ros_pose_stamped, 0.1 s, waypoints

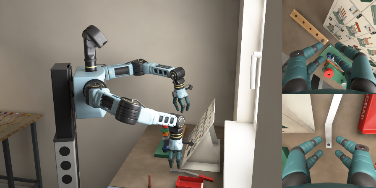R 449 -322 832, 0 0 -100, -37 -93 0, 30, tips 19 -23 131, 19 23 131, -19 23 131, -19 -23 131. L 573 38 990, 16 6 -98, 34 -94 0, 25, tips 19 21 131, 19 -21 131, -19 -20 131, -19 20 131. Base. Camera 108 -1735 1581, 12 96 -26, 99 -13 -2
right_pose: {position: {x: 0.4490, y: -0.3219, z: 0.8316}, orientation: {x: 0.982, y: -0.186, z: 0.001, w: 0.000}}
right_gripper: {position: 0.0298}
right_thumb: {thumb_x: 0.0186, thumb_y: -0.0230, thumb_z: 0.1313}
right_index: {index_x: 0.0186, index_y: 0.0230, index_z: 0.1314}
right_middle: {middle_x: -0.0186, middle_y: 0.0229, middle_z: 0.1311}
right_ring: {ring_x: -0.0186, ring_y: -0.0231, ring_z: 0.1311}
left_pose: {position: {x: 0.5733, y: 0.0385, z: 0.9899}, orientation: {x: -0.981, y: -0.174, z: -0.086, w: 0.017}}
left_gripper: {position: 0.0250}
left_thumb: {thumb_x: 0.0185, thumb_y: 0.0205, thumb_z: 0.1307}
left_index: {index_x: 0.0186, index_y: -0.0206, index_z: 0.1310}
left_middle: {middle_x: -0.0186, middle_y: -0.0197, middle_z: 0.1305}
left_ring: {ring_x: -0.0186, ring_y: 0.0205, ring_z: 0.1312}
base: {forward: 0.0000, left: 0.0000, turn_left: 0.000}

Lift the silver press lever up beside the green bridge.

right_pose: {position: {x: 0.4490, y: -0.3219, z: 0.7956}, orientation: {x: 0.982, y: -0.187, z: 0.004, w: 0.001}}
right_gripper: {position: 0.0294}
right_thumb: {thumb_x: 0.0186, thumb_y: -0.0232, thumb_z: 0.1314}
right_index: {index_x: 0.0186, index_y: 0.0233, index_z: 0.1314}
right_middle: {middle_x: -0.0186, middle_y: 0.0235, middle_z: 0.1316}
right_ring: {ring_x: -0.0186, ring_y: -0.0230, ring_z: 0.1313}
left_pose: {position: {x: 0.5728, y: 0.0376, z: 0.9897}, orientation: {x: -0.981, y: -0.172, z: -0.084, w: 0.017}}
left_gripper: {position: 0.0263}
left_thumb: {thumb_x: 0.0185, thumb_y: 0.0204, thumb_z: 0.1307}
left_index: {index_x: 0.0186, index_y: -0.0209, index_z: 0.1310}
left_middle: {middle_x: -0.0186, middle_y: -0.0194, middle_z: 0.1305}
left_ring: {ring_x: -0.0186, ring_y: 0.0192, ring_z: 0.1305}
base: {forward: 0.0002, left: 0.0000, turn_left: 0.000}
